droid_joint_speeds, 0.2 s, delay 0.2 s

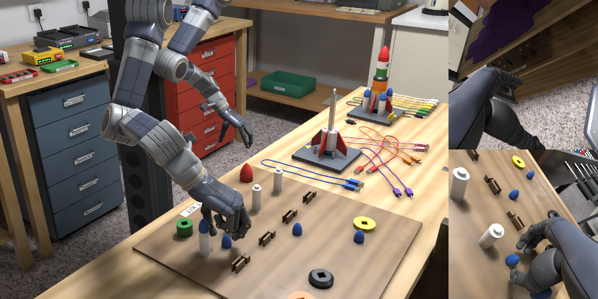R joints 84 38 -45 73 56 -80 -55, 417 -522 848, 0 0 -100, 97 26 0, 32, tips 15 24 124, 24 70 125, 6 70 125, -10 40 66, -21 39 59. L joints 66 -41 18 94 58 -62 -112, 125 254 650, 0 0 -100, -100 0 0, 96, tips 15 12 123, 21 -106 124, 4 -106 125, -13 -107 122, -28 -104 102. Torso joints 607. Base. Camera 724 -1224 1428, -36 82 -45, 92 39 -1

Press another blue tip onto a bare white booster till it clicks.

[-0.01, -0.03, 0.00, -0.07, -0.01, 0.06, -0.06, 0.67, 0.000, 0.000, 0.000, 0.000, 0.000, 0.000, 0.000, 0.000, 0.000, 0.000, 0.000, 0.000, 0.000, 0.000, 0.000, 0.00, 0.00, 0.00, 0.00, 0.00, 0.00, 0.00, 0.00, 0.000, 0.000, 0.000, 0.000, 0.000, 0.000, 0.000, 0.000, 0.000, 0.000, 0.000, 0.000, 0.000, 0.000, 0.000, 0.000, 0.000, 0.000, 0.00]
